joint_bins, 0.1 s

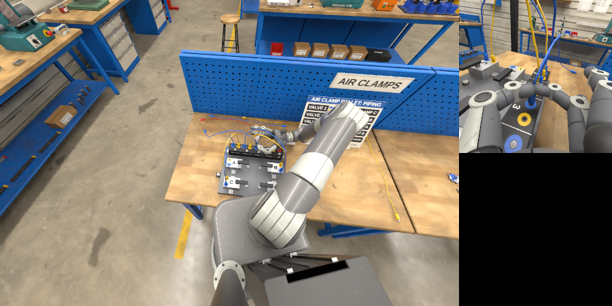R joints 53 74 15 83 4 110 -104, 501 -113 119, 5 99 -13, 100 -4 8, 0, tips 0 -13 159, 30 94 176, 0 5 162, -30 95 177. Torso joints 876. Base. Camera 6 143 890, 51 -10 -85, -19 -98 0

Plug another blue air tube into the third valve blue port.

127 125 127 131 131 123 129 0 128 128 128 128 128 128 128 128 128 128 128 128 128 128 128 128
